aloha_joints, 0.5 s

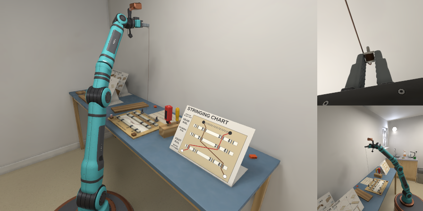R joints -23 14 31 -46 58 31, 775 159 756, 97 -25 -3, 25 97 0, 17. Base. Camera -344 -758 662, 76 54 -36, 58 -81 2
[-0.408, 0.241, 0.538, -0.810, 1.009, 0.540, 0.15, 0.000, 0.000, 0.000]

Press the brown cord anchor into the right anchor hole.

[-0.406, 0.236, 0.547, -0.810, 1.005, 0.542, 0.00, 0.000, 0.000, 0.000]
